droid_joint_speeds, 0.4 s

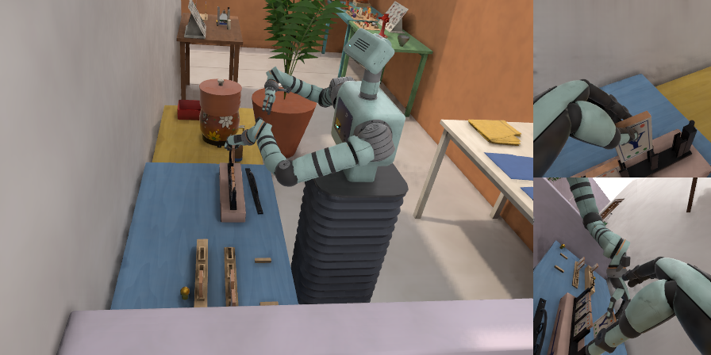R joints -10 58 25 118 150 -88 -30, 314 -317 321, 18 50 -85, 28 80 53, 81, tips 13 -10 103, 18 89 104, 3 90 105. L joints 65 11 -67 87 45 -73 123, 468 -177 215, 0 -57 -82, -100 0 0, 6, tips 12 -30 105, 18 -49 106, 3 -49 106. Torso joints 364. Base. Camera 595 1383 1113, -15 -82 -55, -99 12 9

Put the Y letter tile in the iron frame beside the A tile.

[0.00, -0.01, -0.01, -0.01, 0.00, -0.01, -0.01, 0.00, 0.000, 0.000, 0.000, 0.000, 0.000, 0.000, 0.000, 0.000, 0.000, -0.06, -0.05, -0.06, -0.11, -0.12, 0.12, -0.02, 1.00, 0.000, 0.000, 0.000, 0.000, 0.000, 0.000, 0.000, 0.000, 0.000, 0.003, 0.000, 0.000, 0.000]
